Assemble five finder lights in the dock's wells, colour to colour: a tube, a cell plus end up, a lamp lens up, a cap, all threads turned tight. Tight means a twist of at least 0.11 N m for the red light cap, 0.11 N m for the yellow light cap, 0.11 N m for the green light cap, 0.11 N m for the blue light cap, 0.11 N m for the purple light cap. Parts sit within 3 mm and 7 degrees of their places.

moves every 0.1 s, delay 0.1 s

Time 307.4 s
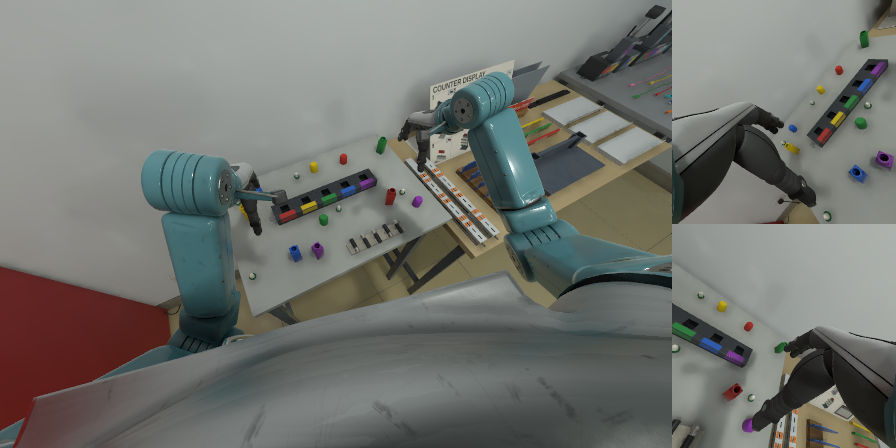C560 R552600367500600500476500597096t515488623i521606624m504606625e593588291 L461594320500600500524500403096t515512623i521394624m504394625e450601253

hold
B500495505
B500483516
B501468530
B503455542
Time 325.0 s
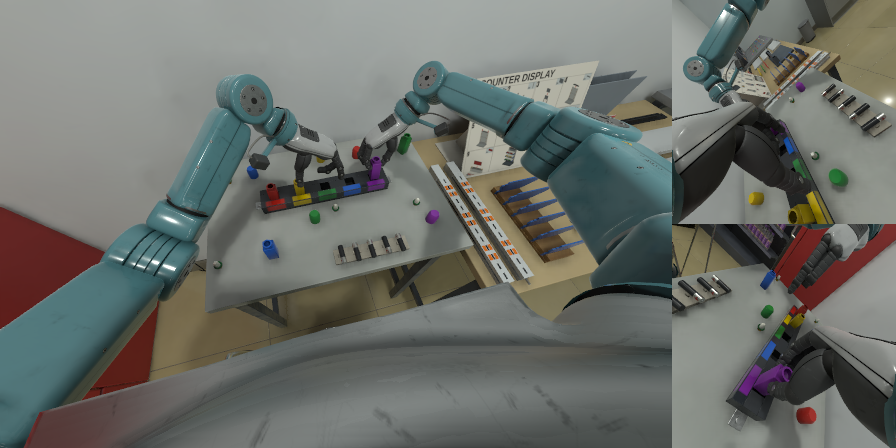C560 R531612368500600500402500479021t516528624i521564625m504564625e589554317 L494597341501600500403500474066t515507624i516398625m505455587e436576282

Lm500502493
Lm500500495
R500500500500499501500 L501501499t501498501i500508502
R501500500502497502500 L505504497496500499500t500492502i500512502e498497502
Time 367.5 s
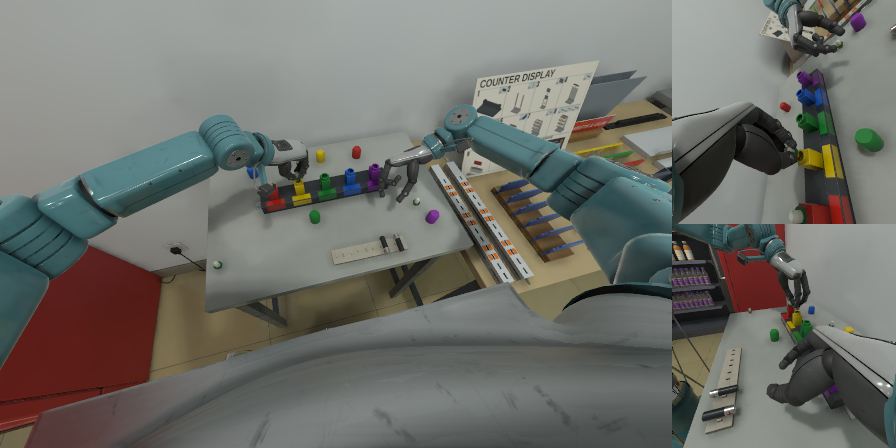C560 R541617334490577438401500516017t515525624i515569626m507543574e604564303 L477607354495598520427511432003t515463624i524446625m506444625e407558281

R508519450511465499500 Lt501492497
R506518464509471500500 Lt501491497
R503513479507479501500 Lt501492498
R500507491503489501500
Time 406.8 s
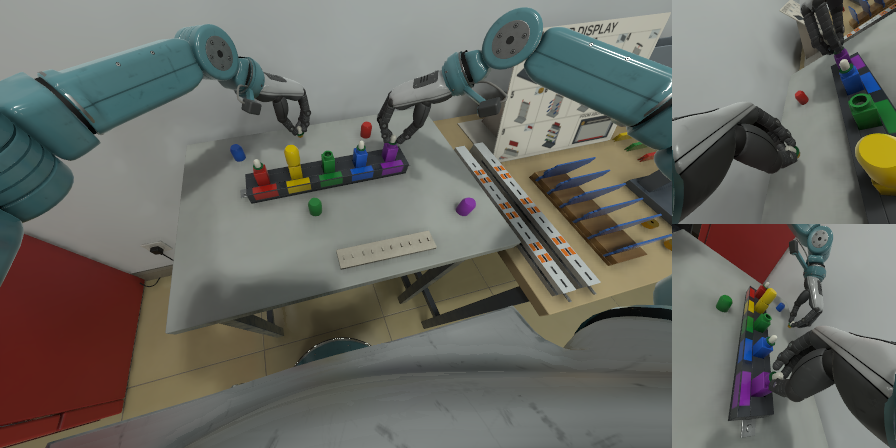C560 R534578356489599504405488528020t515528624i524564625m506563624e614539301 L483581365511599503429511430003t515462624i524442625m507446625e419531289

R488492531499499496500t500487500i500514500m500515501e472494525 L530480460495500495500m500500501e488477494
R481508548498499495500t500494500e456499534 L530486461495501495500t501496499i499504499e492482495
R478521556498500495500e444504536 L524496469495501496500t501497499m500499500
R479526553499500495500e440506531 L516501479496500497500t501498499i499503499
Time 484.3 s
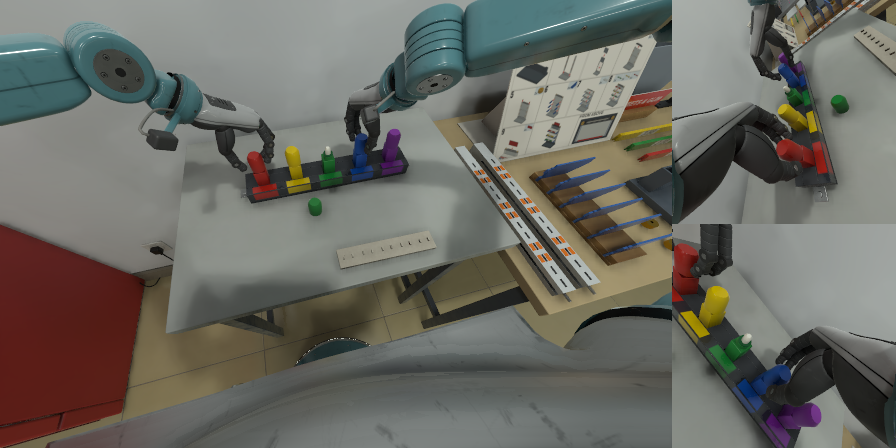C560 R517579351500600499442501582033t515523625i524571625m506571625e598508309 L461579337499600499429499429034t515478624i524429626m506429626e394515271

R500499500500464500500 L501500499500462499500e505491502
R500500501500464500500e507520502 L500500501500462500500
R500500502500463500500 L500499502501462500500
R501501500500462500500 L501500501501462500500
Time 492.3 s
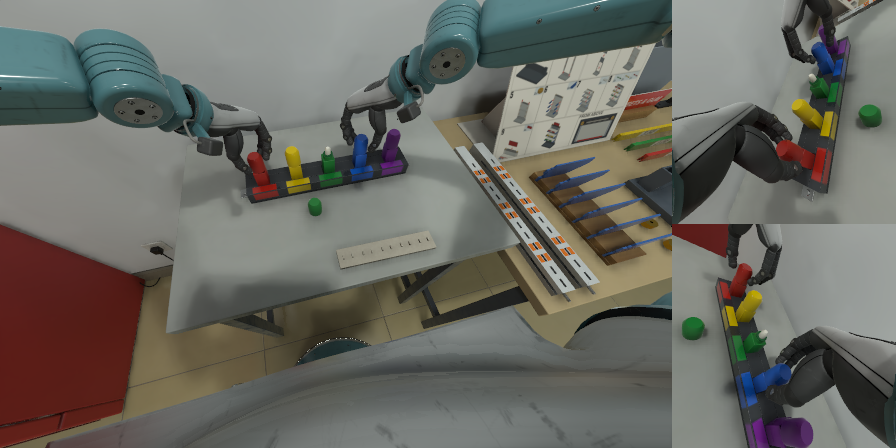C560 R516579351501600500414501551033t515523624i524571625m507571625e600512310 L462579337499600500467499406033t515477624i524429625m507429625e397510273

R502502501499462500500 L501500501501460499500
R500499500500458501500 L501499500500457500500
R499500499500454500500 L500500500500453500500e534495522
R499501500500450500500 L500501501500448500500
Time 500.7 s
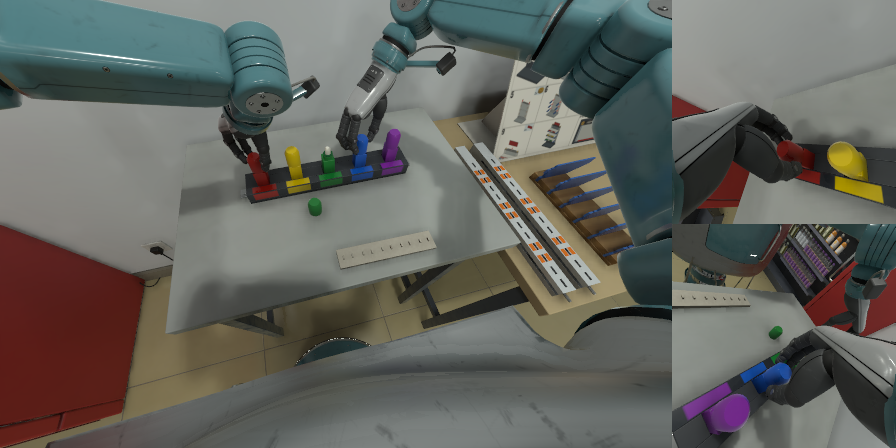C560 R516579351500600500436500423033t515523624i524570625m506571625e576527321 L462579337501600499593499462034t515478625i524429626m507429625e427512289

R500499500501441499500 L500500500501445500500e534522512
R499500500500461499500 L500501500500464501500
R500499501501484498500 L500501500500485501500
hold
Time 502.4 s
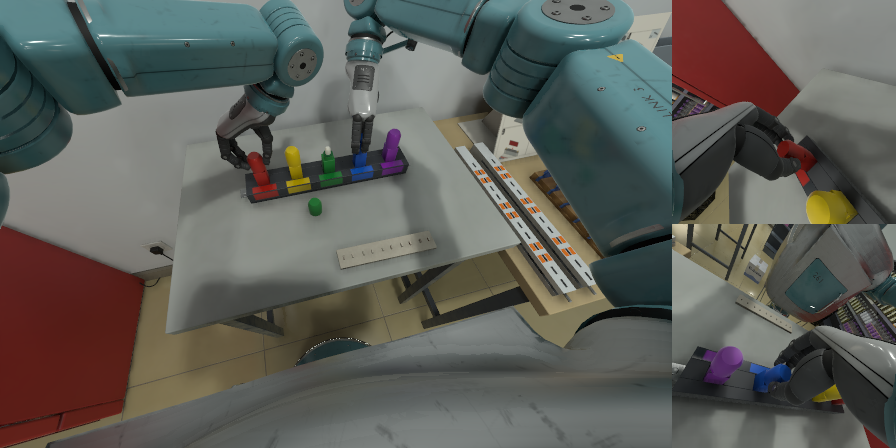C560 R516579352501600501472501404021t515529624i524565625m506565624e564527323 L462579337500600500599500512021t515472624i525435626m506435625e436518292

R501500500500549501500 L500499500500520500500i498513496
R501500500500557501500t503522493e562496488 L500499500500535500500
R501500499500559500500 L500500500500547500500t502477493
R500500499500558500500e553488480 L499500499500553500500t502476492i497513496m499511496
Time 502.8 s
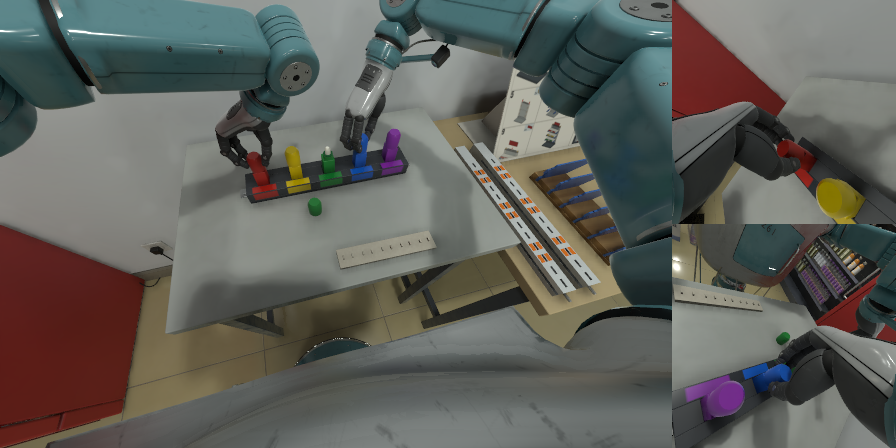C560 R516579352501600500419501442021t515529624i524565625m506565625e586526318 L462579338500600500597500475021t515472624i525436626m507436625e428512289

R500501499500556501500 L499500499500553500500
R500500500500550501500e531481482 L500500500499548500500
R500500500500543501500e517473486 L500500500499541500500
R500500500501539501500 L500500500500537500500
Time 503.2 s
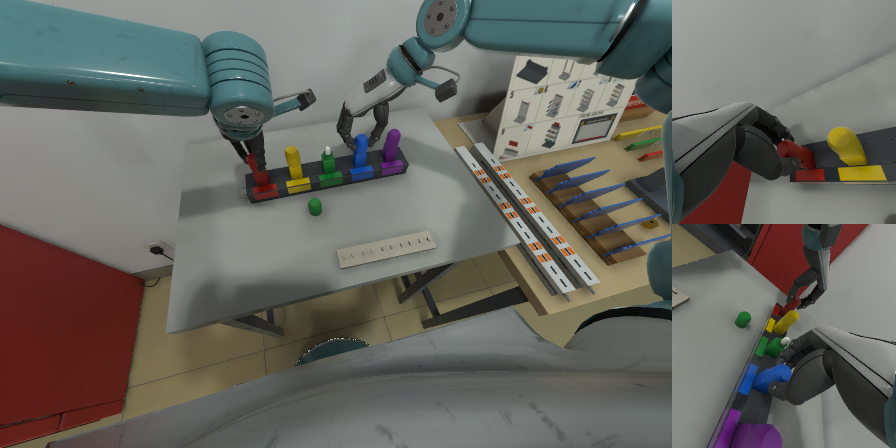C560 R517579351501600500402501521021t515529624i524565625m506565625e599517311 L462579337500600499550500414021t515472624i524435626m506436625e412510283

R500500499500537501500 L499500500500535500500
R500500499500535500500e496480496 L499500500500534500500
R499501500500535500500e498497501 L499500500500533500500
R499501500500537500500e498512505 L500500500499534500500e487502490
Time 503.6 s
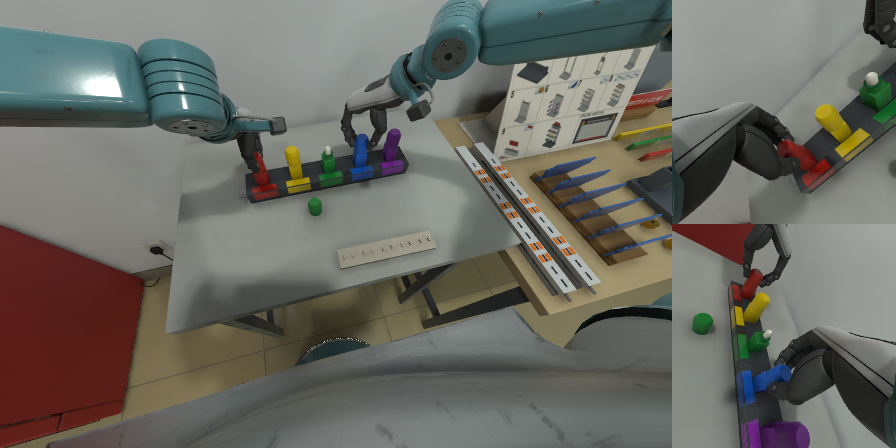C560 R517579351501600500421501561021t515529624i524565625m506565625e599510309 L462579337499600500508500400021t515472624i524435626m506436625e401512276

R500500501500541500500 L500500500499538500500
R500500501500544500500 L499500500499542500500
R500500501501544500500 L498500499500542499500
R500500501501542500500 L499500500500540499500
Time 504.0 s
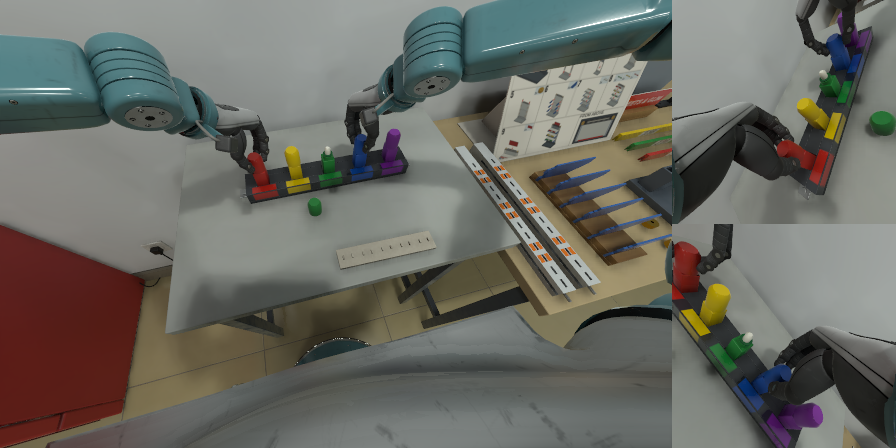C560 R517579351500600499475501597021t515528624i524565625m506565625e592511313 L462579337499600499448499415021t515472624i524435626m506436625e395514272

R500500501500541500500e465494512 L500500501500539500500e497515501
R499500500500543500500 L500500501500541501500
R500500500501544500500 L500500500500543501500
R500500501501546500500e460500508 L500501500500545500500t500476492
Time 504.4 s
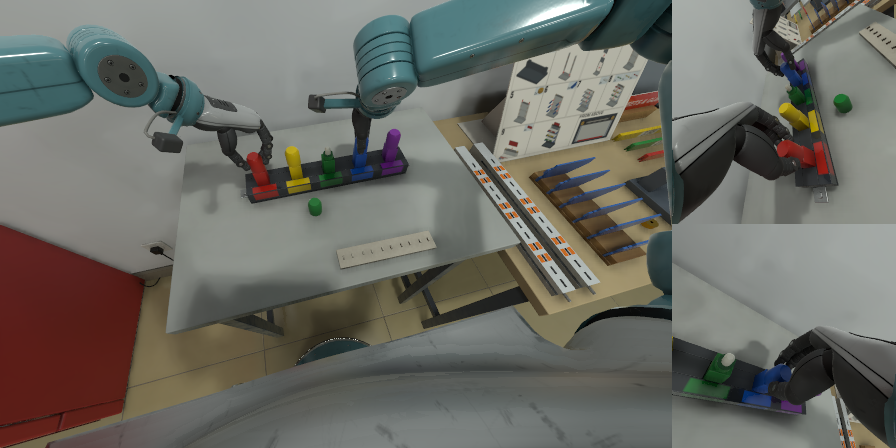C560 R516579351500600499528501596021t515529624i524565625m506565625e577510318 L462579338499600500413499450021t515472624i524435626m506436625e395523274

R500500501500551500500 L500500500500550500500
R500500501500553499500e456505505 L500500500500555500500
R500500500500546499500e462499501 L500500500500557501500e550507531
R500500500500538499500e469493497 L500501500500556501500
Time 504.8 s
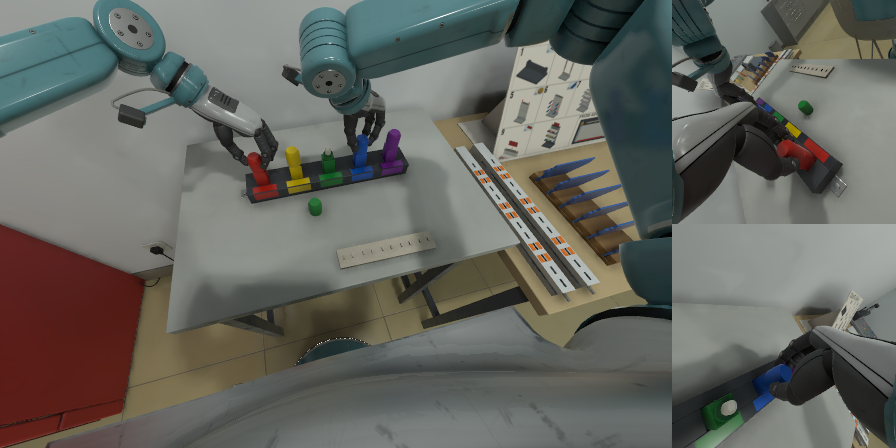C560 R516579351500600499588501548021t511529624i524564625m507566625e561511320 L462579337500600500405500531021t514472624i524435626m506436625e410530285

R501500500501535500500e476496497 L500500501501556501500
R500500500501530500500 L500500500500550501500
R500500499500518500500t512522493i498490497m499487495 L499499500500530502500
L499499500
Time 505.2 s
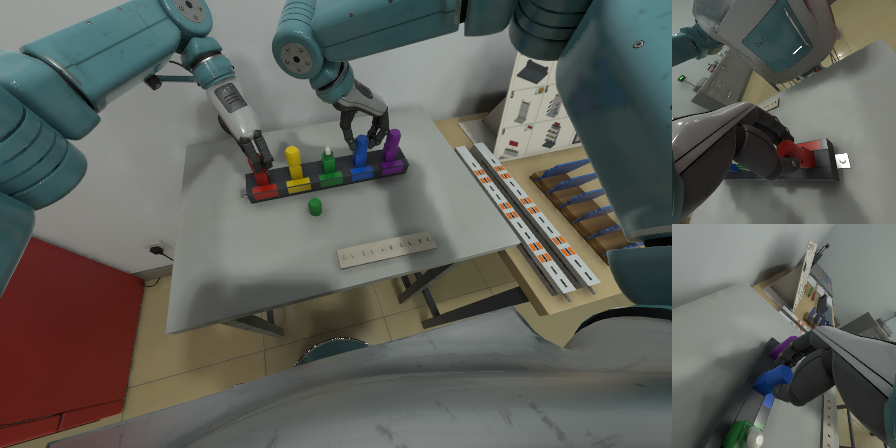C560 R516579352500600500599500511021t506529623i524563625m507567625e553511319 L462579337501600500442500581021t514472624i524435626m506436625e434530293

Rt515522493
hold
Rt513520494i498493498m498487495 Lt502479493i498512496m500510496
Rt505509498i499497499m499494498 Lt501490498i499506499m500505499
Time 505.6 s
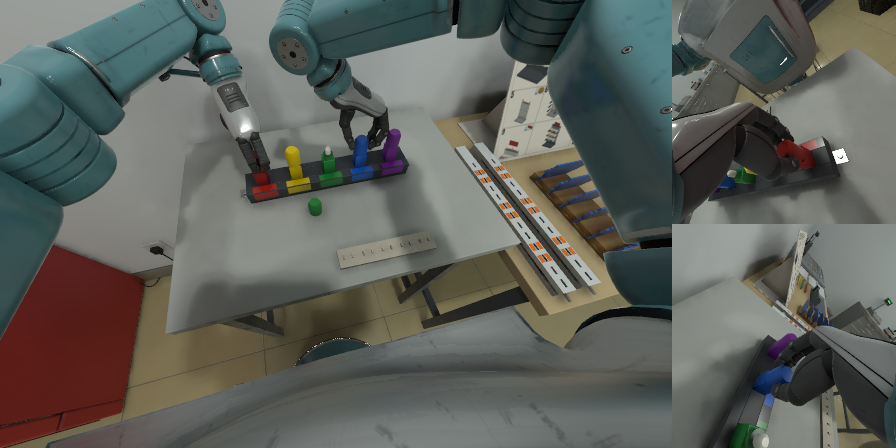C560 R516579351500600500600500509021t510529623i524563625m507567626e553511319 L462579337500600501444499583021t514472624i524435626m506436625e434530293

R500500499500501500500t499500500i500501500m501500500 L499500500500499500500t500501500i500499500m500499500
Rt499499500m501501500 L500500500500498500500
R500500500t499499500i500501500m500502500 L500500500t500501500i500498500m500498500
Rt500498500i500502500m500502500 L500500500500498500500t500501500i500498500m500498500
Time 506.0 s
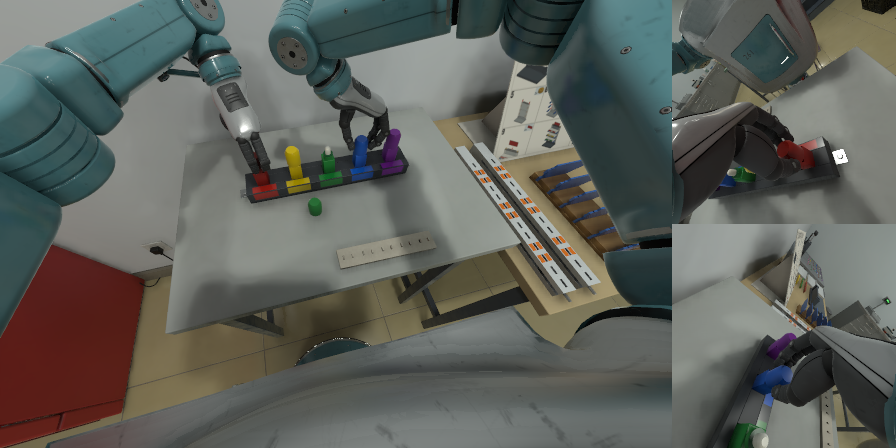C560 R516579351500600500600500508025t508527624i524564625m508569626e553511320 L462579337500600501443499582026t514474625i524433626m506434626e434530293

R500498501t500497500i500504500m500504500 L500500500500495500500t500503500i500496500m500496500
R500490500500498500500t504491500i500511500m500508500 L500500500501480500500t500504500i500496500m500495500
R500479500500494500500t505490500i500511500m499508499 L499500500501461500500t501503500m500497500e445499485
R499477499500482500500t505493500m499505499e508477494 L498500499500450499500
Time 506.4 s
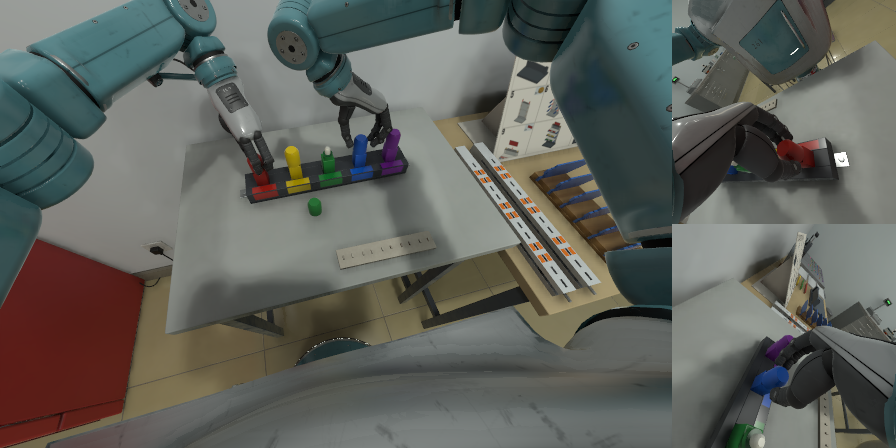C560 R516575351500600500599500511041t511519624i524574625m507576626e553509319 L462579338499600502422498563033t514477625i524429626m506429626e422530290

R498482497500467500500t504497501 L499499499500446499500t501500500
R497489496500457500500e521474491 L501499499500446499500e447494470
R496493495500454500500i499501500e526480492 L501499500501446499500m501500500
R496495494500457500500e530490495 L500500500501449499500
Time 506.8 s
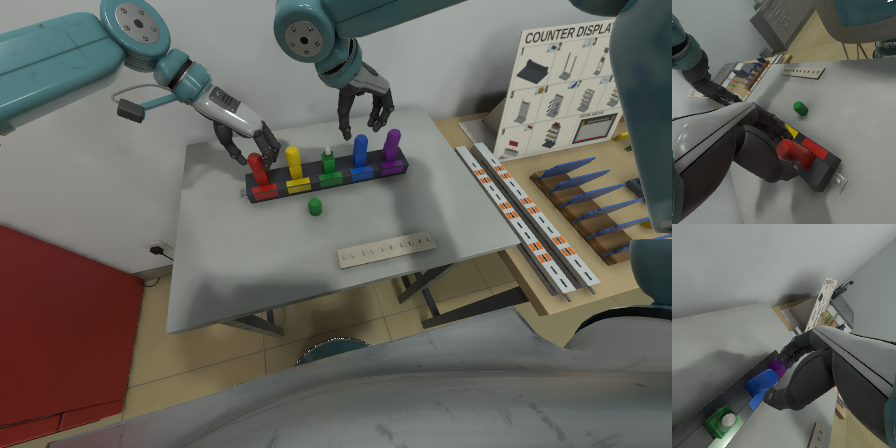C560 R515569350500600500578500562047t515516625i524577625m507578625e562499316 L461579338497600501400498491034t515478625i524429626m506429626e400527279

R496496494500460500500 L500499499501452499500e478472478
R496497495500463500500 L501499500500456499500
R496498495500466500500 L501499499500460498500e499465490
R496500495499469500500 L500501499500463498500
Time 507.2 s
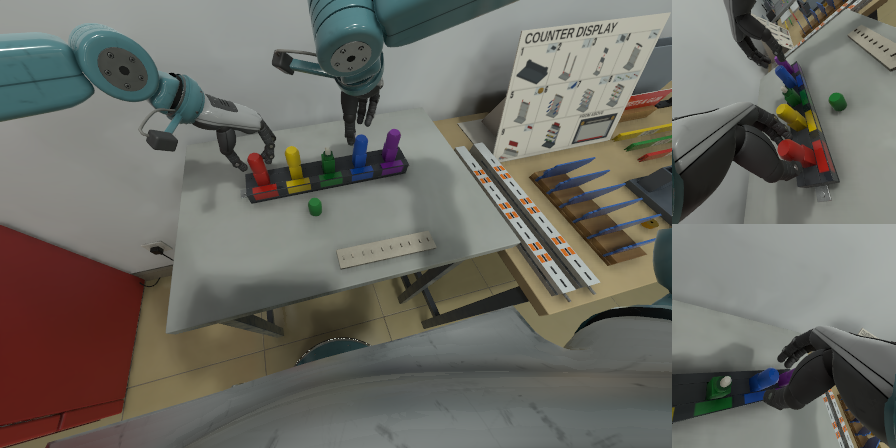C560 R513568348500600501534499594047t515516625i523578625m507578625e573498314 L462580338498600500426499433034t515478625i524429626m507429626e395515272

R495500495499469500500 L500500499500463499500e507479499
R495500494500468501500 L501500500500461500500e503503504
R495500494500466501500 L501499501500459500500
R494501493499462500500 L500498502501470499500
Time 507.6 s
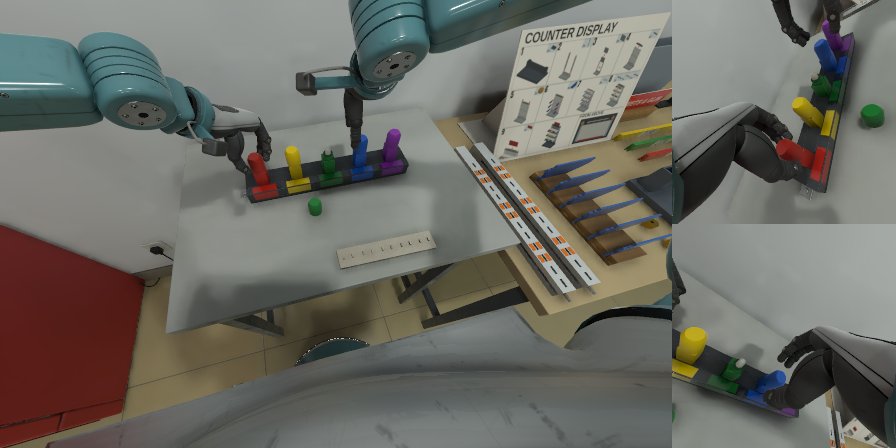C560 R511568345500600500481500598047t515516625i523578625m507578625e585500312 L462579337499600499478499403034t515478625i524429626m507429626e397512273

R494502492499458500500 L500499501501486500500
R493502491500456500500e526513494
R492503490500455500500e519510495
R491503490500455500500e513511498
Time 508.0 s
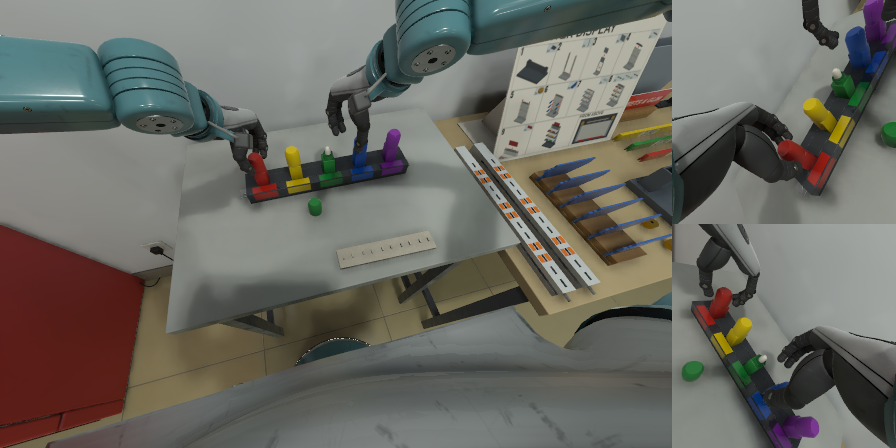C560 R507569341501600500426501567047t515516625i523578625m507578625e595505310 L462579337499600500484500401034t515478625i524429626m507429626e399512274

R491504490500455501500e507516502
R491505490500455501500e500520507
R489506489500455500500
R487509484500456500500
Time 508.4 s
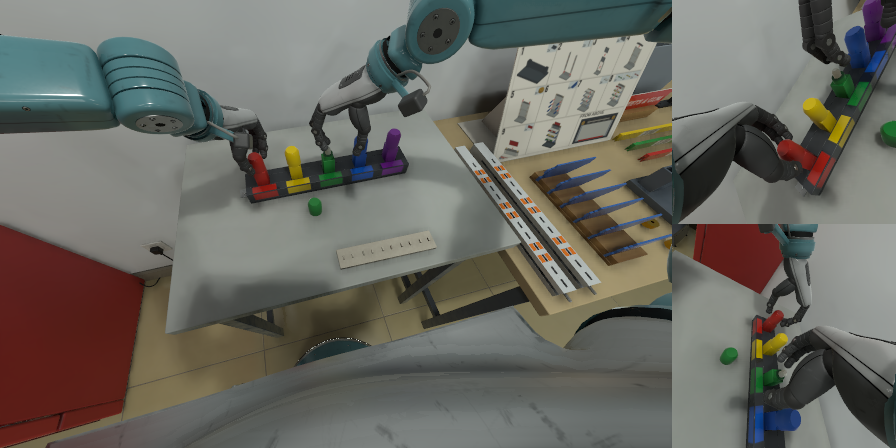C560 R504571337500600500402500518047t515516625i523578625m507578625e595513312 L462579337499600500484500401034t515478625i524429626m507429626e398511274

R483513479500459500500
R479521474500471500500e476516513
R474531470500486500500e477509510
R478534473
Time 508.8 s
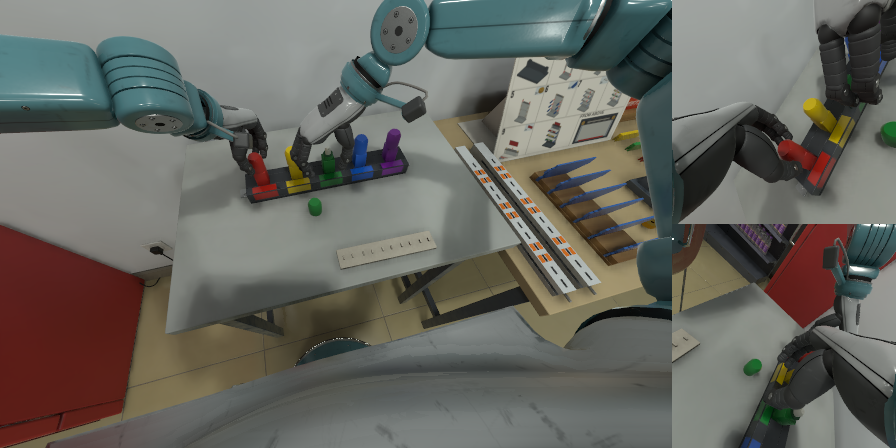C560 R494582325500600500403500475047t515516625i523578625m507578625e586521318 L462579337499600500484500401034t515478625i524429626m507429626e399512274

R487530483
R494519493
R498508498
hold
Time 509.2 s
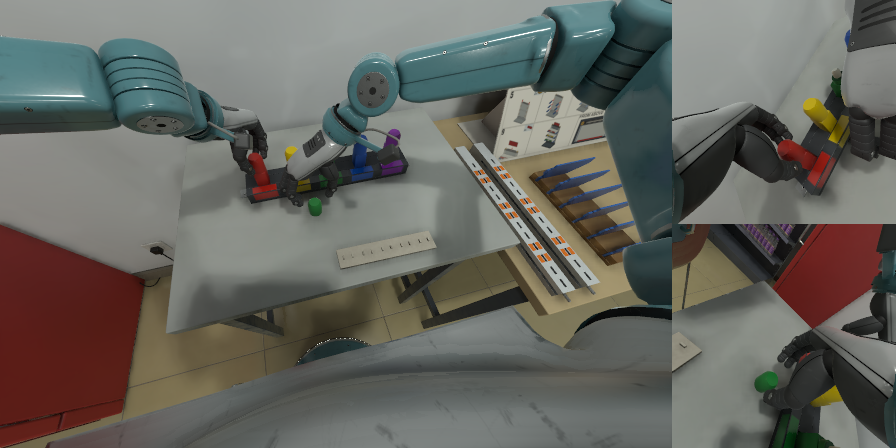C560 R491589322500600500403500476047t515516625i523578625m507578625e582524319 L462579337499600500484499401034t515478625i524429626m507429626e399512274

R500500500
hold
R501502500t500504500i500497501m500497501 Lt500496500i500506500m500505500
R501510500t500506500i500496501m500496501 L500500500500501499500t500494500i500508500m500506500
R501518501i500495500m500495500 L500500499500502498500i500508500m500506500
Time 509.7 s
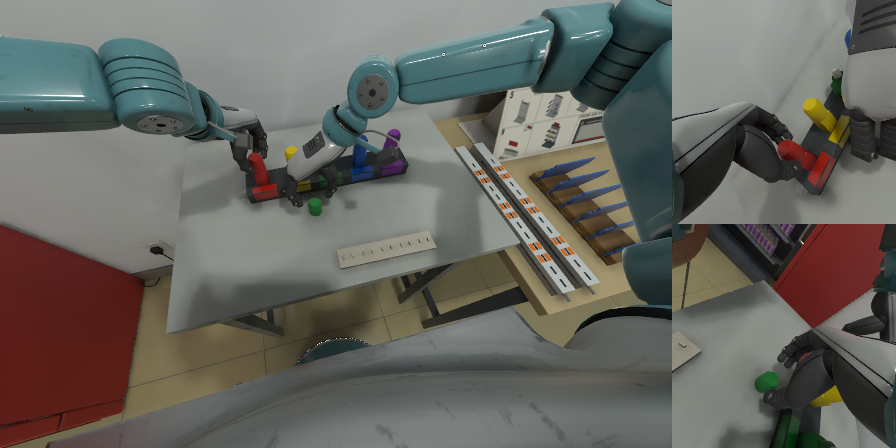C560 R491589322500600500403500476044t515518625i523576626m507577625e583525320 L462579337499600500484500401029t515476625i524432626m507431626e398512274

R501519501501500501500t500505500i500494500m500494500 Lt500498500i500503499m500506499
R501515500t500505500i500494500m500494500 Lt500494498i499505498m500503498
R500508499500500500500t500505500i500495500m500495500 L500500500500501500500t501485496i498509497m499506497
R500503500t500505500i500494500m500494500 L500500500500504500500t501481494i498510497m499507497
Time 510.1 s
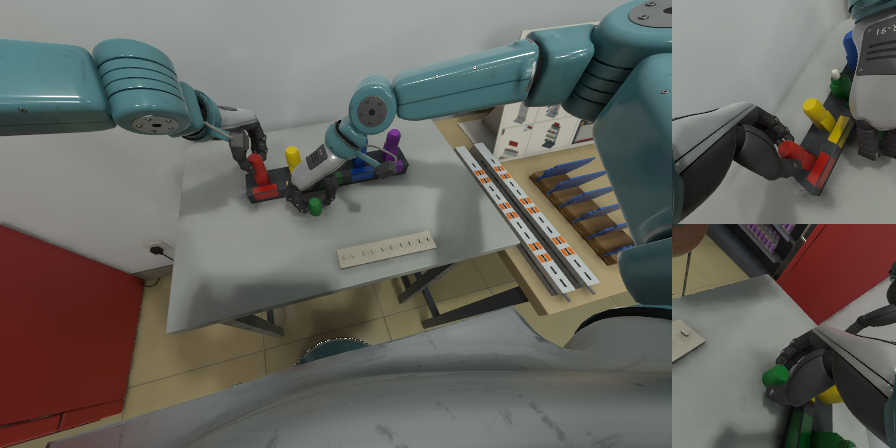C560 R492596322499600501403500476029t515525625i523568626m507569626e582528320 L462579337501600500482500402023t515474624i524435626m506436625e397512274

Rt500505500i500494500m500494500 L500500500500512500500t501482495
Rt500501500i500499500m500494500 L500500500500521500500
R500500500t501508498i500497499m500498499 L500500500500530500500i499511497e493501494
Rt502518495i499493498m499495497e500496500 L500500500500535500500t501482495
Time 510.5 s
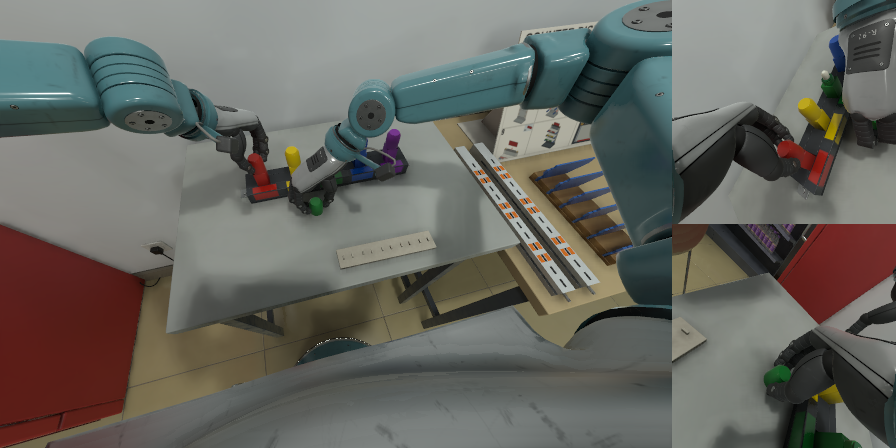C560 R492596322500600500403500476025t515525625i524566626m507565626e582528320 L462580337501600499461500408022t515473624i524435626m506436625e395513272

Rt502526491i499489496m499491495 L499500501500537500500t502481494i498512497m500508497
Ri498488496m499489495 L499500501501537500500t502478493m500509496e495533504
Rt502524492i498487496m500488495 L500500500500538500500t503477492i497513496m500510496
L499500500500542501500
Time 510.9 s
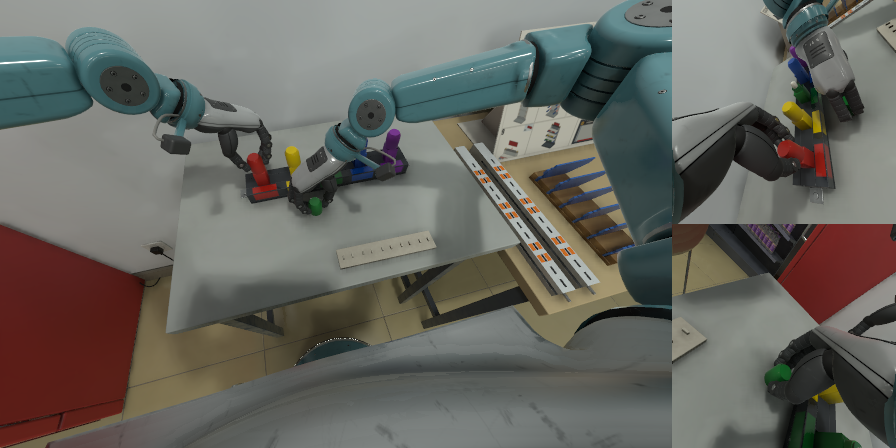C560 R492596322500600500403500476021t516529624i524565625m506565625e582527320 L462579337500600499420500439021t515472624i524435626m506436625e393523273

L500500500500547501500i498514495
L500500500500550500500
L500500500500551500500e539510528
L500500500500547500500
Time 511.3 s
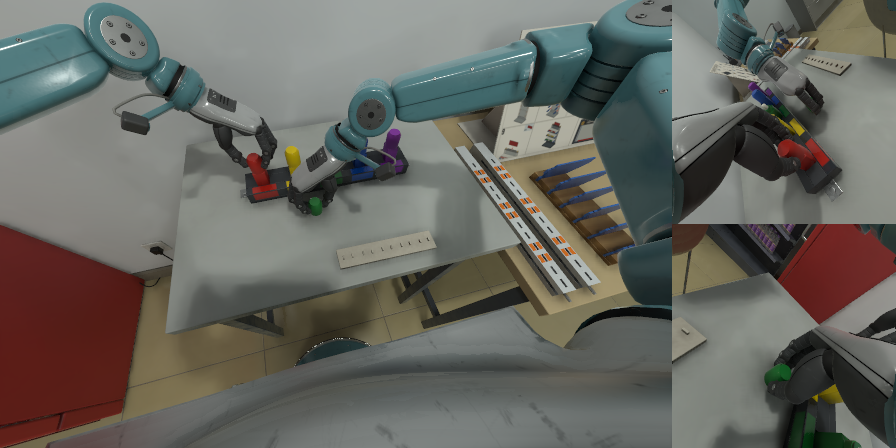C560 R492596322500600500403500476022t516529624i524565625m506565625e582527320 L462579337500600499401500511021t518472624i525435626m506436625e405531282

L500500500501540501500t499478492
L499500499501536501500
L499500499500534501500t496477492m500507497
L499500499499525501500t494478493i498516495
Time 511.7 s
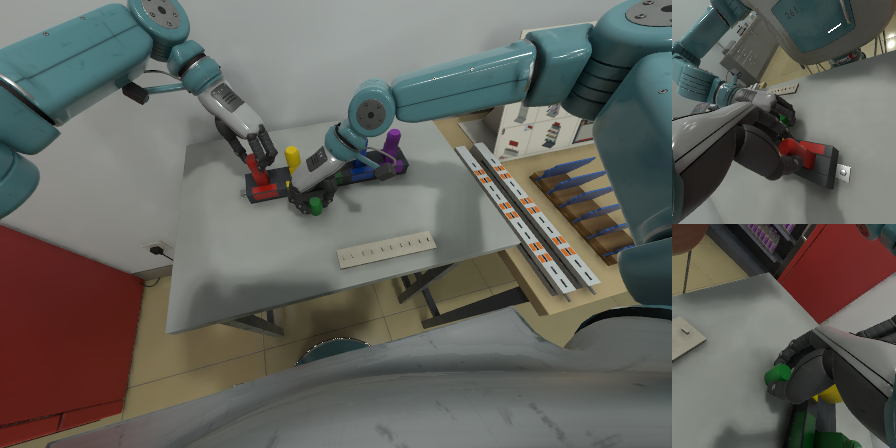C560 R492596322500600500403500476022t516529624i524565625m506565625e582527320 L462579338500600500420500561020t522471624i524434626m506438624e422532290

hold
Lt490479493
hold
Lt489479492
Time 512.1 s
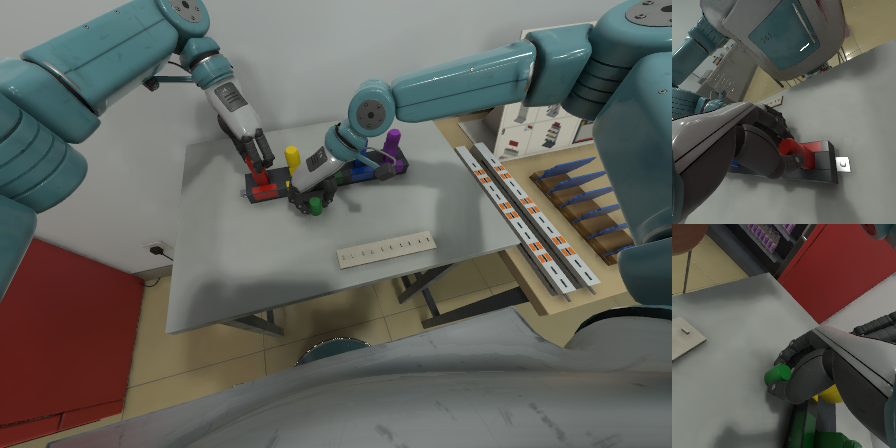C560 R492596322500600500403500476022t516529624i524565625m506565625e582527320 L462579337500600499426500568020t523471624i525434626m505438624e426532291

R500497501500499500500 Lt494486496i498510497m501504498
R500488503500494500500 L498500499501502500500t498497500i500502500m500501500
R502478508500487500500 L498500499501503501500t500501500i500499500m500499500
R505467517500476500500 L499500500500502501500t500501500i500499500m500498500
R507459527500467499500 Lt499502500i500498500m500497500
